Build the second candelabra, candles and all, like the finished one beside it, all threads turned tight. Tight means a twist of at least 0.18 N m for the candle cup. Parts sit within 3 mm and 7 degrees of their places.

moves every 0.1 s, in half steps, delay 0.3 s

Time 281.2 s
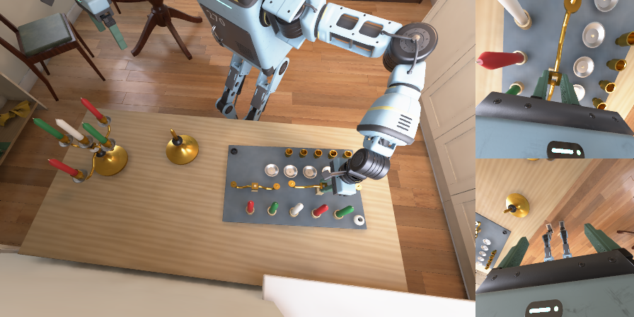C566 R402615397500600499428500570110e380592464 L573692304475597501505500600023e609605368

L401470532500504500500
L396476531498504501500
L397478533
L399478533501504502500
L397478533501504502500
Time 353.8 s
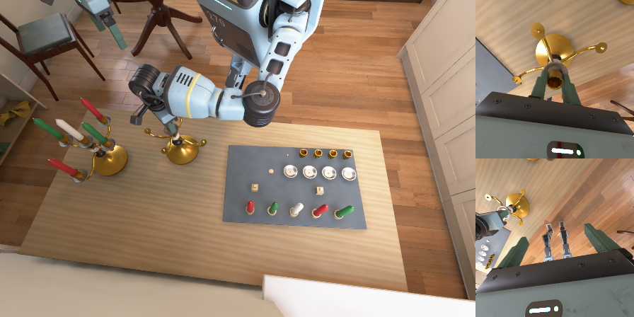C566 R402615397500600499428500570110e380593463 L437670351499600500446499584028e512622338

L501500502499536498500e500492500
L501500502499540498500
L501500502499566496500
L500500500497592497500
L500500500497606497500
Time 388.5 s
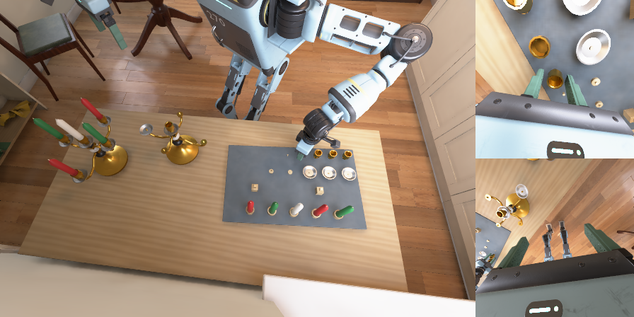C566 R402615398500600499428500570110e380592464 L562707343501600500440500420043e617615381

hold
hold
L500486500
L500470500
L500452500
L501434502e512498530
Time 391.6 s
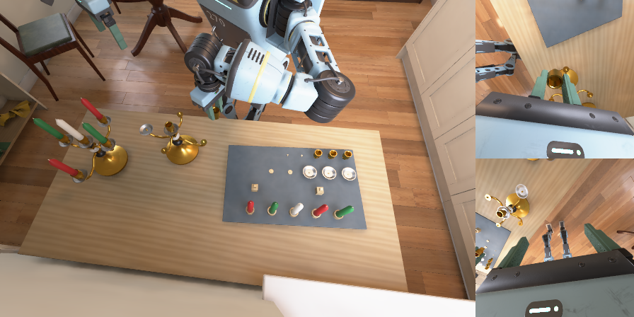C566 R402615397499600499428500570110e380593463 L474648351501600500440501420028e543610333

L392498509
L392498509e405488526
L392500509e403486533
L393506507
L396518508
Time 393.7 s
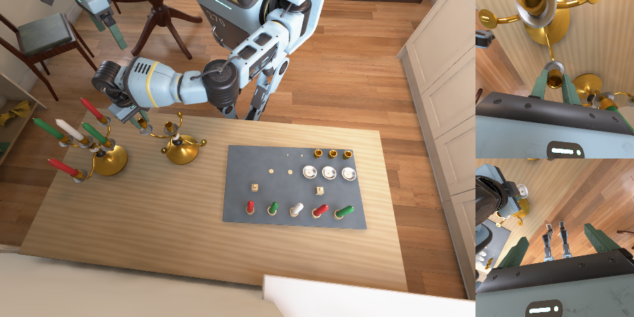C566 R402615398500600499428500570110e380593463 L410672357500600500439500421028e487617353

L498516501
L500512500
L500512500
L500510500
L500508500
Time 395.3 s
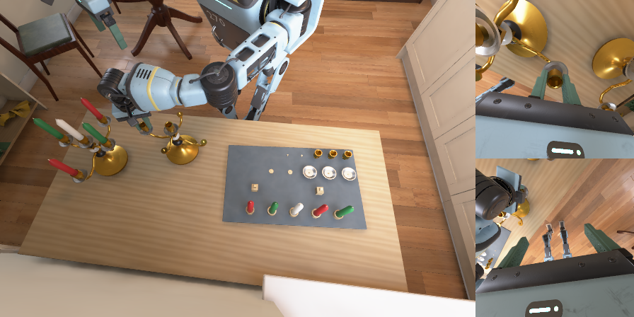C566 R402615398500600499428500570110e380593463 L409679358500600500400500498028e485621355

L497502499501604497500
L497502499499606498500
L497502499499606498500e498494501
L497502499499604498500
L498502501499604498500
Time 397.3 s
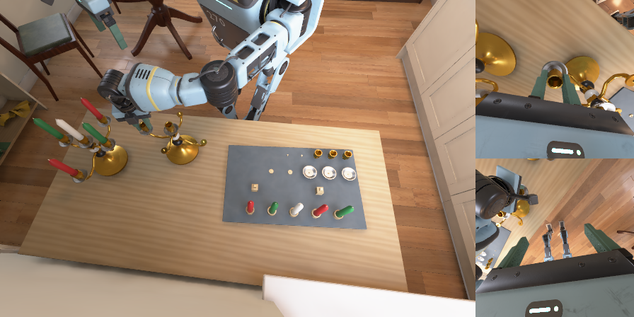C566 R402615398500600499428500570110e380593463 L409679357500600501600500502028e485619354

L498504501499606498500
L498504501499604498500
L498504501499604498500
L498504501499598498500e498496501
L500504500499562498500
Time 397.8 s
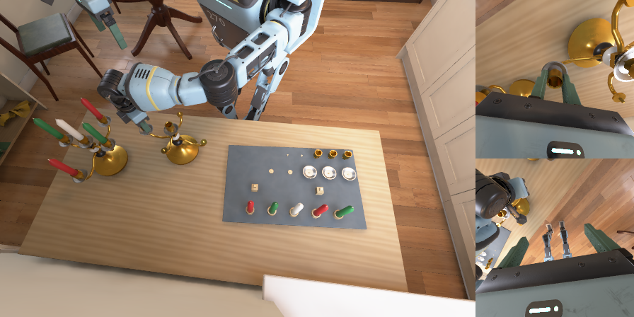C566 R402615398500600499428500570110e380592464 L409679357500600501559501419028e485619355

L500504500499522498500
hold
hold
L500500500500500500500
hold
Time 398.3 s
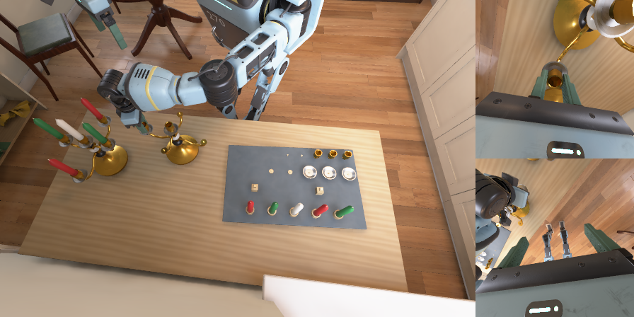C566 R402614398500600499428500570110e380593463 L409679357500600501516501401028e485619354

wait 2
L500502500500454500510
L500504500500408500509
L498504501500392500500e497500503
L498500501500392500500
L500498500498392501500
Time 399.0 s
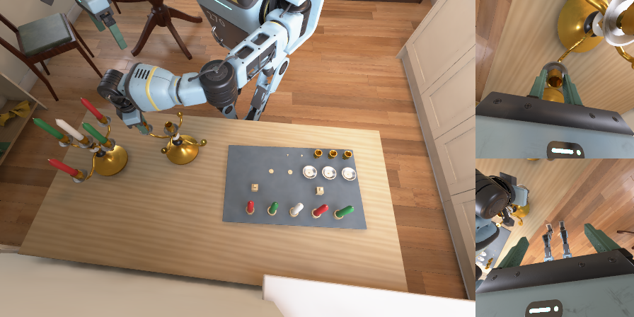C566 R402615398500600499428500570110e380593463 L409680357500600501547501412038e485619354

L502502499498392501500
L500500500500392500500e502498499
L500500500500392500500
L500500500500392500500
L500500500501392502500e499500498
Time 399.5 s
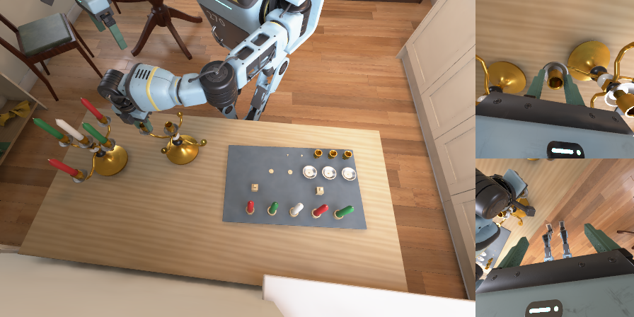C566 R402615398500600499428500570110e380593463 L409680358500600500599500483037e485620355

L500500500499390503500
L500500500498390501500
L500500500500392500500e499500503
L500502500500392500500
L500500500501392502500
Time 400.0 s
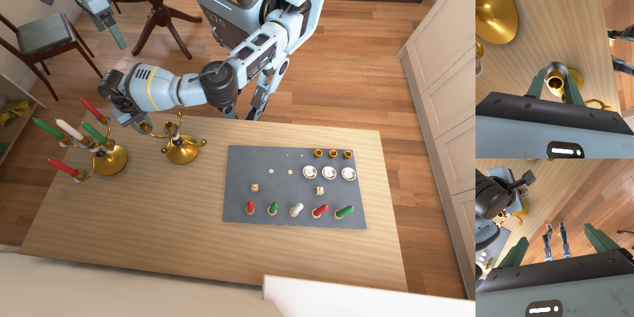C566 R402615398500600499428500570110e380593463 L409680357500600500558501581037e485620354

L500502500501392502500e502500499
L499498498501392502500
L500498500500392500500
L503502501500392500500
L500500500498392501500e500498500
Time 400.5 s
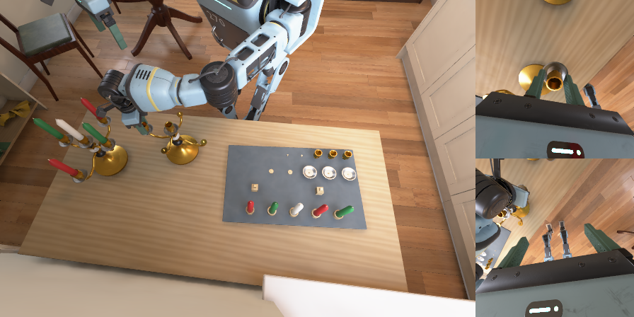C566 R402615397500600499428500570110e380593463 L408680357499600500471500596037e485620354

L500500500498390501500
L498500501501390502500
L500500500501392502500e500502500
L502500499500392500500
L500500500498392501500
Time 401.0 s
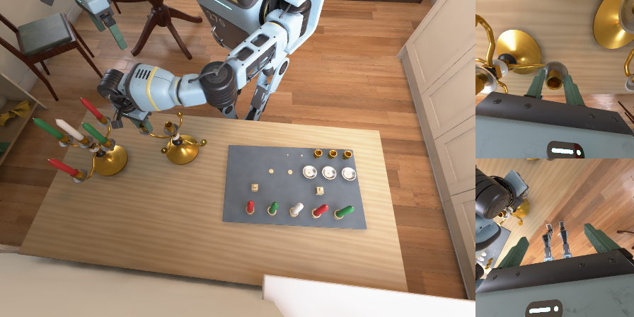C566 R402615398500600499428500570110e380593463 L408680358500600500401500516037e485621355

L500502500498392501500e500502500
L500500500501392502500
L500500500501400502500
L500500500500436500500
L500500500500476500500
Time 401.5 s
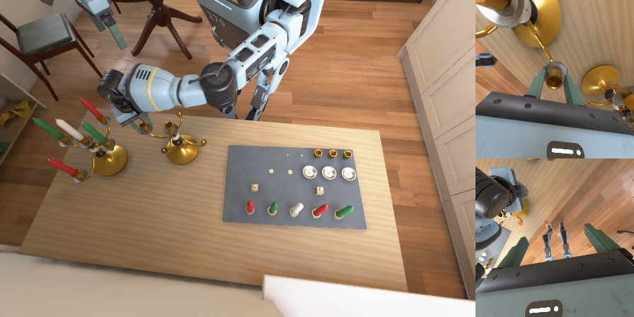C566 R402615398500600499428500570110e380593463 L409680357500600500434500425037e485622355

hold
hold
L500500500500546500481e500492500
L500500500500592500500
L500500500500608500500
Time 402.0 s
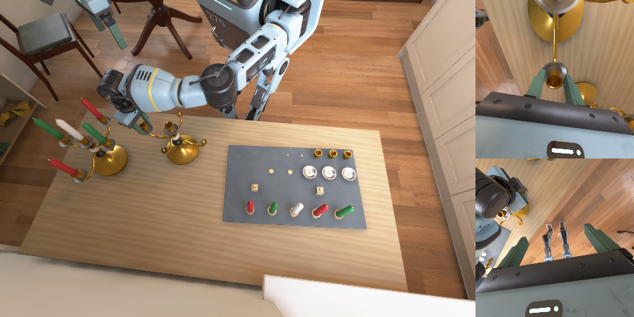C566 R402615398500600499428500570110e380593463 L409680357500600500458500409037e485622355

L499500498499608498500
L499500498499608498500e502492499
L499500498500608500500
L499500498499608498500
L499500498499610498500
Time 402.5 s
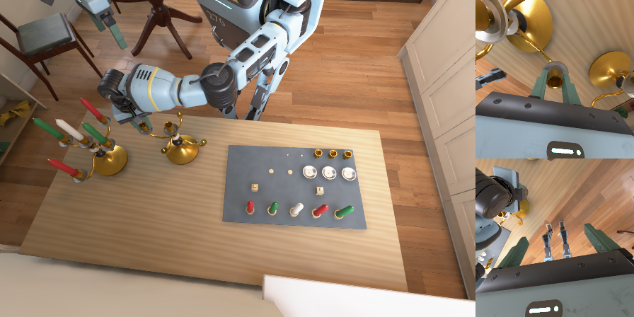C566 R402615398500600499428500570110e380593463 L409680358500600500402500480028e485621355

L497500499499608498500e496494501
L497500499499608498500
L497500499499608498500
L497502499499610498500e493494503
L497502499499610498500
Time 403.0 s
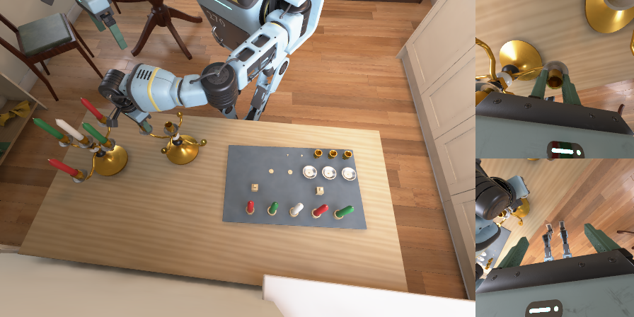C566 R402615398500600499428500570110e380593463 L409680358499600500431499573028e486621354

L496502500499608498500
L496502500499608498500
L496502501499608498500e497494503
L496502501499610498500
L496502501499610498500
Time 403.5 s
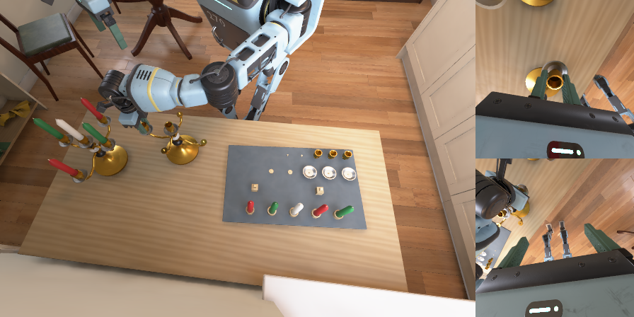C566 R402614398499600499428500570110e380593463 L409680357500600501515499599028e486620354

L496502501500608500500
L497502503500608500500e498496501
L497502503500610500500
L497502503500610500500
L499502503499608498500
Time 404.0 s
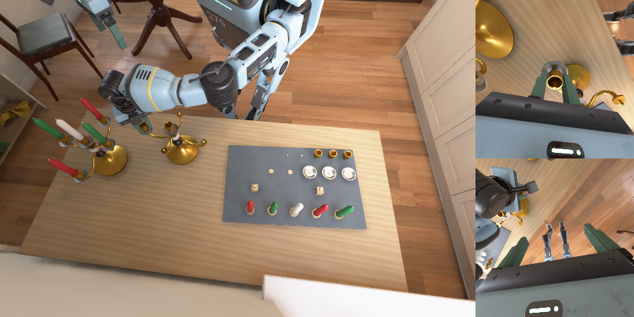C566 R402615397500600499428500570110e380593463 L409680357500600500596500529028e485620354

L499502503499608498500e497496503
L499502503499610498500
L499502503499610498500
L499502503499608498500
L501502502499602498500e496496501
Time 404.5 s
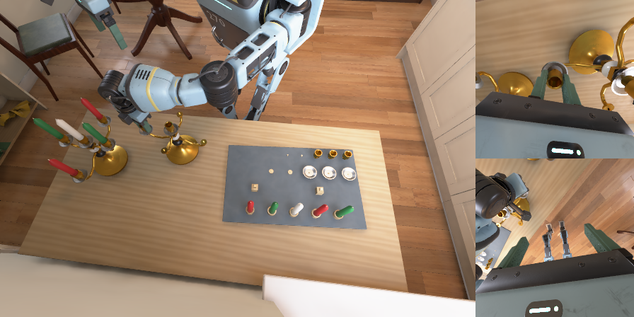C566 R402614397500600499428500570110e380592463 L409680357499600500575501434028e485619354

L501502502499564498500
L501502502499522498500
hold
L501502502499500498500
L501502502499492498510
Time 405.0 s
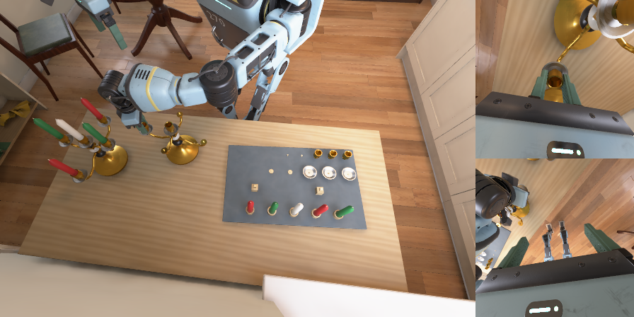C566 R402615397500600499428500570110e380593463 L409680357499600501516501401028e485619354

L501502502499454498509
L500502500499414498500
L499498498500396500500e498498501
L500500500500392500500
L500500500498392501500
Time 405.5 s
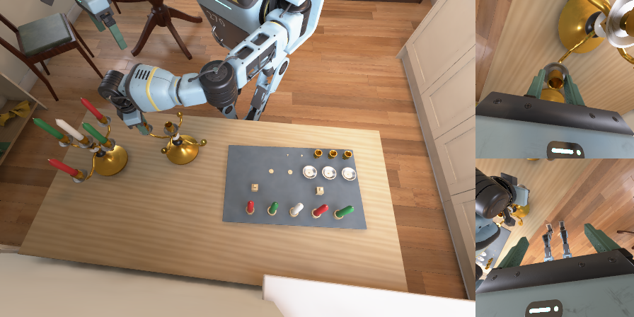C566 R402615398500600499428500570110e380593463 L409680358500600501538501407037e485619355

L500500500498392501500e504498499
L502500499500390500500
L500500500500390500500
L500500500501392502500e499500498
L500500500499392503500
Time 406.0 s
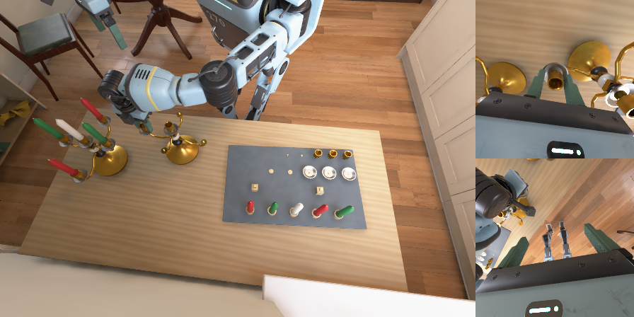C566 R402615398500600499428500570110e380593463 L409680357500600500600500493037e485620355

L499500498498392501500
L500500500500392500500e499500503
L500500500500392500500
L500500500501392502500
L500502500501392502500e502500499
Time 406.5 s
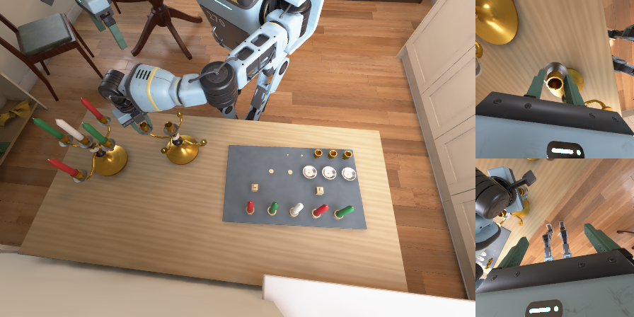C566 R402615398500600499428500570110e380593463 L408680357500600500567500575037e485620354

L502498499500392500500
L500498500500392500500
L500502500500392500500
L500500500499392503500e499498498
L500500500499392503500
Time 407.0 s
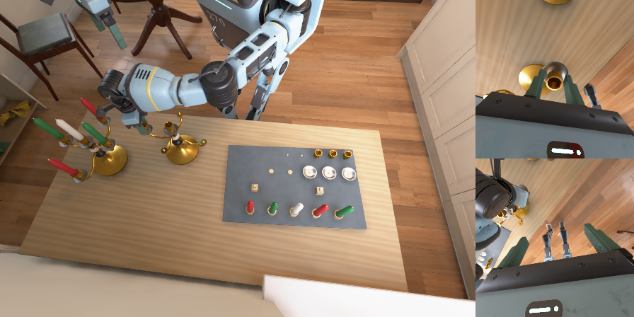C566 R402615398500600499428500570110e380592463 L409680357500600500472500596037e485620355

L500500500501390502500
L500500500500390500500e498500501
L500500500500392500500
L500500500500392500500
L500498500501392502500
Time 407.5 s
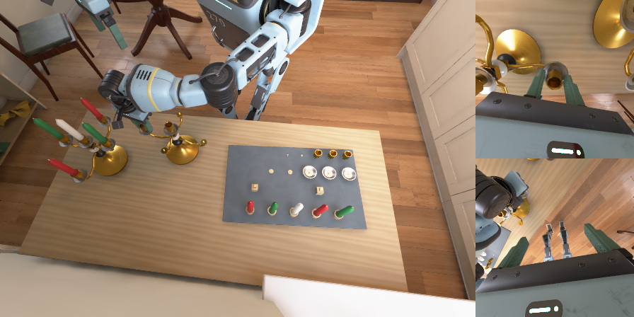C566 R402615398500600499428500570110e380593463 L409680357500600500401500516037e485621355

L500500500499392503500e500500500
L500500500498392501500
L500500500500400500500
L501504502500436500500
L500500500
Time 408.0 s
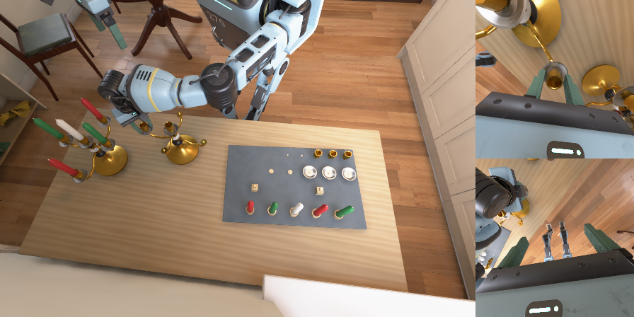C566 R402614397499600499428500570110e380592463 L409680357500600500434500425037e485621355

L500498500500496500500
hold
hold
L499500498500546500481e501492497
L499500498500592500500
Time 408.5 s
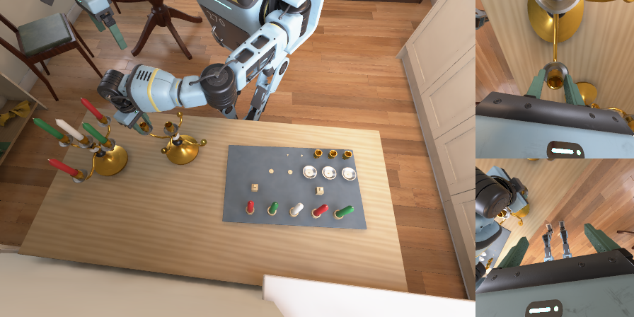C566 R402615398500600499428500570110e380593463 L409680358501600500458500409037e485622355

L500500500500608500500
L500500500500608500500
L499500498499608498500e500492500
L499502498499608498500
L499502498499608498500
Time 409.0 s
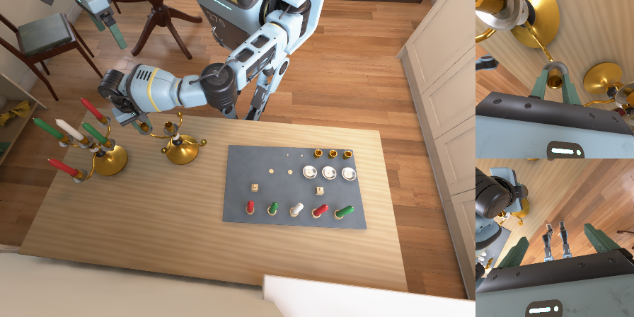C566 R402614398500600499428500570110e380593463 L409680358500600500408500461028e485622355

L499502498499608498500
L497502499499608498500e497492503
L497502499499610498500
L497502499499610498500
L497502499499608498500
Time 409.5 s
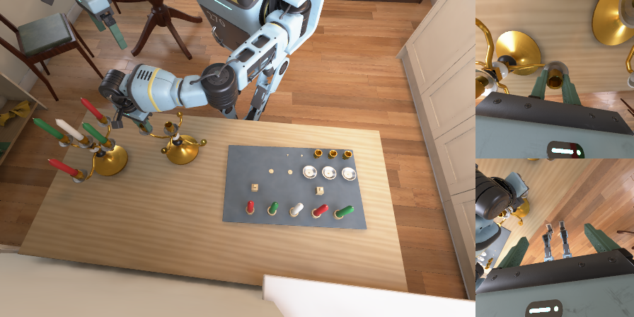C566 R402615398500600499428500570110e380593463 L409680358499600500413499549028e486621354

L496502500499608496500
L496502500499610498500e494492502
L496502500499608498500
L496502501497608499500
L496502501500608500500
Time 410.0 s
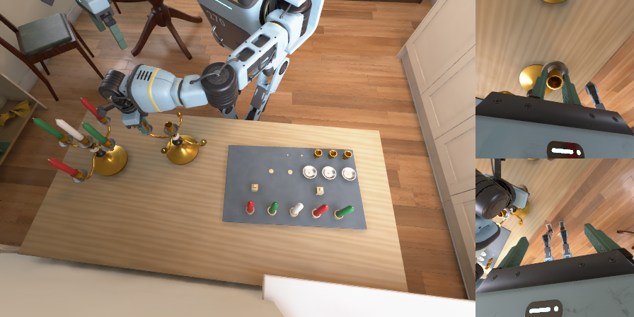C566 R402615398499600499428500570110e380593463 L409680357500600501496499600028e486621354

L496502501500610500500e499496503
L496502501500610500500
L497502503500610500500
L497502503500608500500
L497502503499608498500e499496503
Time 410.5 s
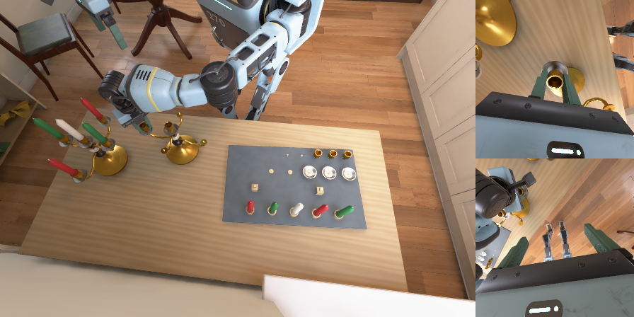C566 R402614398499600499428500570110e380593463 L409680357500600500583500556028e485620354

L497502503499610498500
L499502503499610498500
L500502504501608497500
L500502504501608497500e496494501
L501502502499608498500
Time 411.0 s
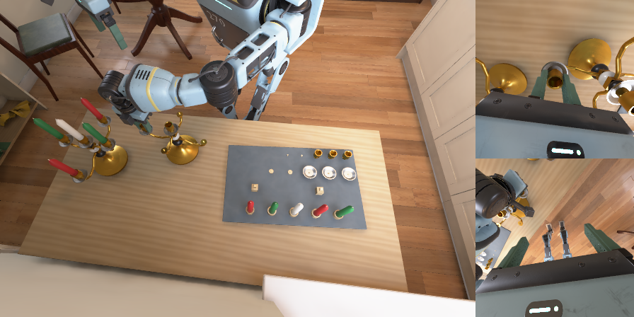C566 R402615398500600499428500570110e380593463 L409680357499600500587501450028e485620354

L501502502499602498500
L501502502499564498500
L501502502499524498500
hold
hold
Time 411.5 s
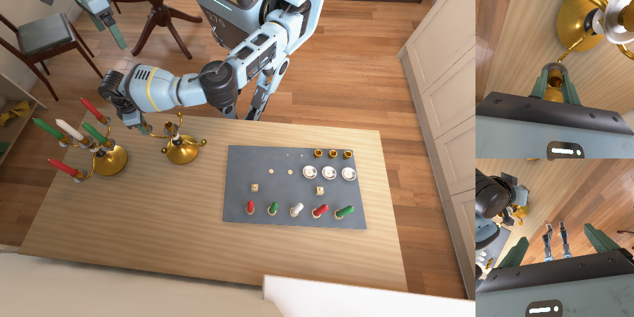C566 R402615398500600499428500570110e380593463 L409680357499600501520501402028e485619354

L501502502499456498510
L501502502499412498509e497498503
L501502502500394500500
L499498498498394501500
L501500497500394500500e498498501
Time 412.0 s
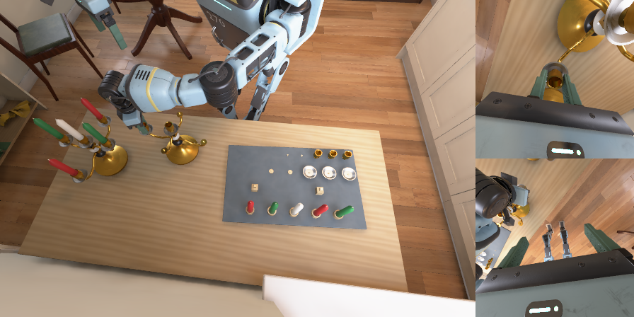C566 R402615397500600499428500570110e380593463 L409681358500600501545501411037e485620354

L500500500500394500500
L500500500500394500500
L500500500500396500500
L500500500498394501500e502496499
L500500500498394501500
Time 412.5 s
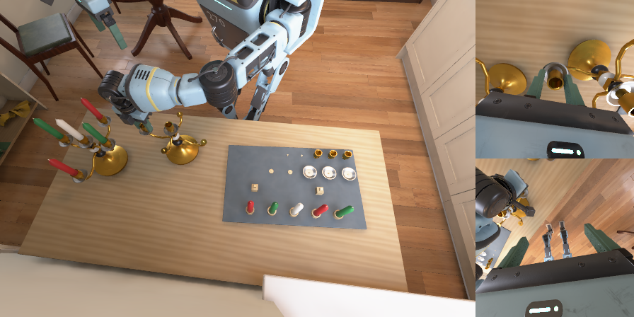C566 R402615398500600499428500570110e380593463 L409681358500600500599500489037e485620355

L500500500501396502500
L500500500501396502500e502500499
L502500499500394500500
L500498500500394500500
L500502500500394500500
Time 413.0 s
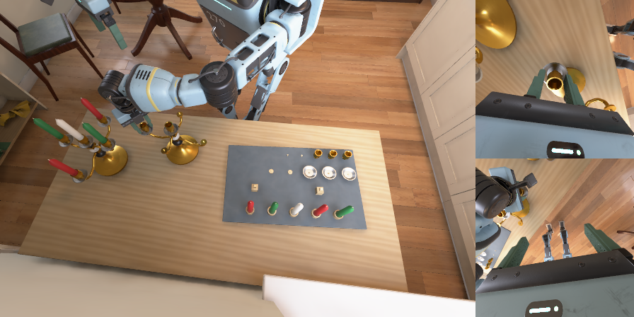C566 R402615398500600499428500570110e380593463 L409681358499600500571500570037e485620354

L500500500498394501500e500498500
L500500500499394503500
L500498500501394502500
L500500500500396500500e499500503
L498500501500396500500
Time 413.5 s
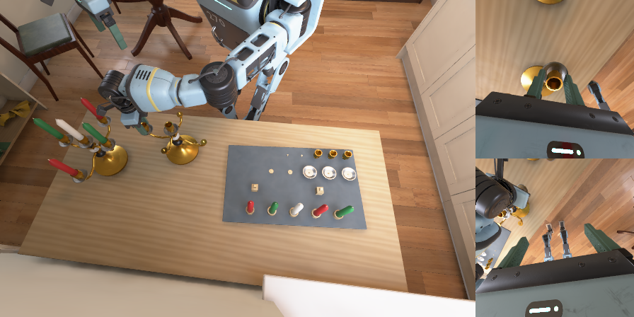C566 R402615397500600499428500570110e380593463 L409680358500600499480500598037e485621355

L500500500501394502500
L502502499501394502500e501500497
L499500498498394501500
L498500501498394501500
L501500502501396502500
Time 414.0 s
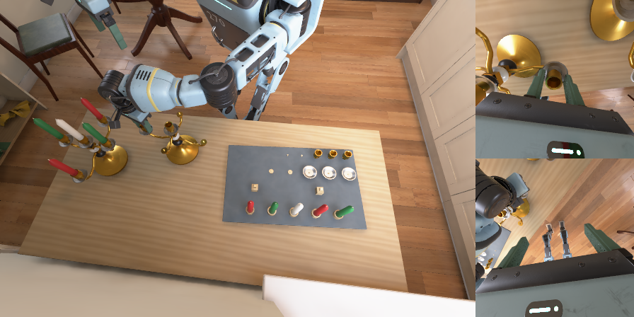C566 R402615398500600499428500570110e380593463 L409681357500600500404500528037e485621355

L502500499501402502500e501500497
L502500499500438500500
L500500500500478500500
hold
hold
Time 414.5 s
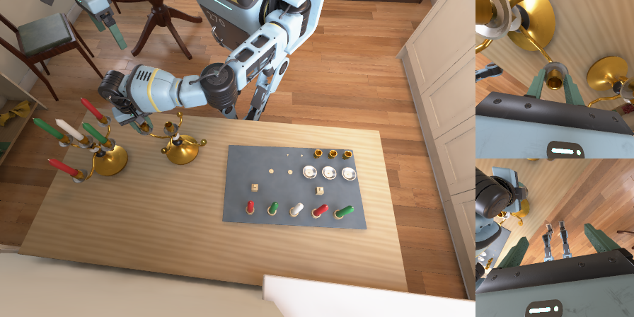C566 R402615397500600499428500570110e380593463 L409680357500600500414500448037e485622355

L500500500500544500481
L500500500500588500500
L500500500499606498500
L499500498499606498500e498492501
L497500499500606500500
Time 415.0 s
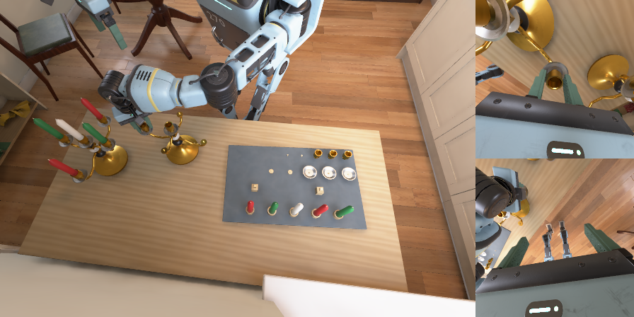C566 R402615398500600499428500570110e380593463 L409680358500600500407500465028e485621355

L497500499499606498500
L497500499499604498500
L497500499499606498500e498494501
L497500499499606498500
L497500499499606498500
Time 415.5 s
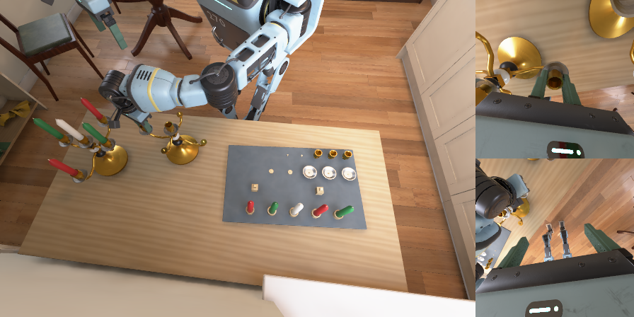C566 R402615398500600499428500570110e380593463 L409680357499600500425500566028e485621354

L498500501499606498500
L498500501499606498500e495492504
L496500501499606498500
L496500501499604498500
L496500501499604498500
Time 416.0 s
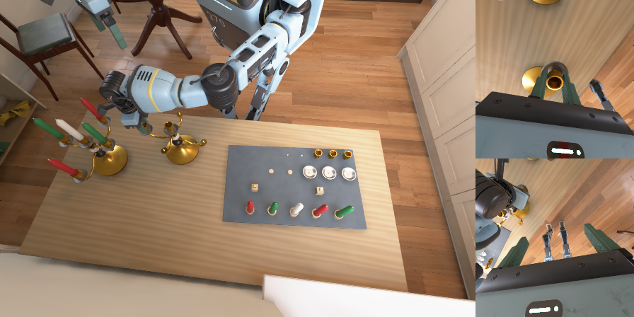C566 R402614397500600499428500570110e380593463 L409681357499600501514500599028e486620354

L496500501499602498500
L500500500500482500500
hold
L503500497
hold
